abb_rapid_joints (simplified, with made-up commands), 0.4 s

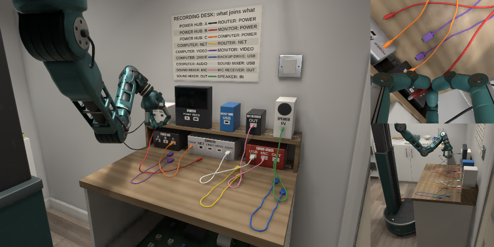R joints -23 33 100 -49 -110 -118, 552 99 151, 18 -2 -98, -44 89 -10, 6, tips 0 -12 137, 7 4 135, -11 7 138. Torso joints 651. Base. Camera -258 -480 430, 85 46 -26, 47 -88 -2
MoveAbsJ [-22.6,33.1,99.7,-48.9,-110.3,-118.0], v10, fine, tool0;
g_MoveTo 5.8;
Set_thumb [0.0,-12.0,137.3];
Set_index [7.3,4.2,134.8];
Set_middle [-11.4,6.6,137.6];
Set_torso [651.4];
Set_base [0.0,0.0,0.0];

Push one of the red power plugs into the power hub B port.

MoveAbsJ [-24.5,33.9,79.7,-43.8,-98.8,-105.2], v300, fine, tool0;
g_MoveTo 0.0;
Set_thumb [0.0,-4.0,131.3];
Set_index [1.3,1.2,129.7];
Set_middle [-0.4,0.6,129.6];
Set_base [0.2,0.0,0.0];
